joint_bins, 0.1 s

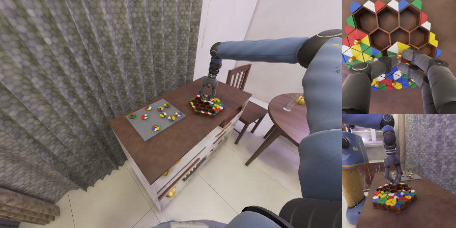R joints 107 44 -118 78 -74 17 68, 891 -442 104, 2 5 -100, 57 82 6, 1, tips 0 -13 175, 15 14 178, -15 8 176. Torso joints 659. Base. Head -10 42. Camera 140 -22 661, 73 -13 -67, -17 -98 0

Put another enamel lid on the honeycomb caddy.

127 128 128 126 128 127 131 0 128 128 128 128 128 128 128 128 128 128 128 128 128 128 128
